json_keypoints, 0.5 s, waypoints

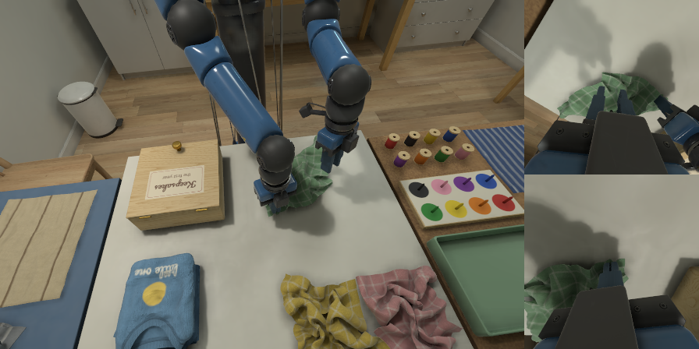R 513 26 13, 0 -1 -100, 25 -97 1, 2. L 453 184 99, 9 0 -100, 57 -82 5, 26. Base. Camera 826 -25 609, -58 4 -81, 12 99 -4
{"right": {"points": [512.4, 27.0, 133.3, 509.8, 36.8, 13.2, 515.3, 15.9, 13.4]}, "left": {"points": [442.0, 183.4, 218.7, 465.7, 165.3, 100.3, 439.6, 202.7, 98.1]}, "base": [0.0, 0.0, 0.000]}

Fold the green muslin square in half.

{"right": {"points": [512.2, 26.7, 132.0, 509.8, 35.6, 12.0, 514.8, 16.2, 12.1]}, "left": {"points": [483.5, 173.6, 161.1, 501.6, 159.4, 41.1, 466.6, 188.9, 41.1]}, "base": [0.0, 0.2, 0.000]}
